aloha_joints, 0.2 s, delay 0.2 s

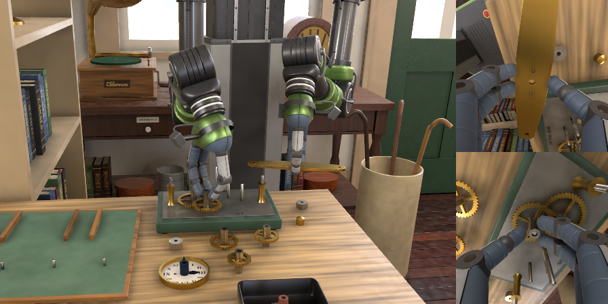R joints 16 -5 126 19 -90 150, 445 -292 72, -5 -4 -100, -94 -33 6, 12, tips 0 -15 145, 12 14 147, -12 14 147. L joints -46 5 119 -12 -87 -165, 398 -79 88, -2 2 -100, 88 -47 -3, 32, tips 0 25 145, 12 -24 146, -12 -24 146. Torso joints 642. Base. Camera 1266 -559 441, -89 33 -32, 34 94 2
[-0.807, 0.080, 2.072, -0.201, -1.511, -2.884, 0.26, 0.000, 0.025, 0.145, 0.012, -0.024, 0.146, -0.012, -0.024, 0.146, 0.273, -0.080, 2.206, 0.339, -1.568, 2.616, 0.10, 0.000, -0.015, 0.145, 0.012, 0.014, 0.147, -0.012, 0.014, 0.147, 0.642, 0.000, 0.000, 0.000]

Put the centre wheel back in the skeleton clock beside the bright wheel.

[-0.806, 0.082, 2.072, -0.201, -1.513, -2.885, 0.14, 0.000, 0.006, 0.139, 0.012, -0.009, 0.141, -0.012, -0.009, 0.142, 0.242, 0.068, 2.132, 0.327, -1.630, 2.668, 0.10, 0.000, -0.015, 0.145, 0.012, 0.014, 0.147, -0.012, 0.014, 0.147, 0.642, 0.000, 0.000, 0.000]
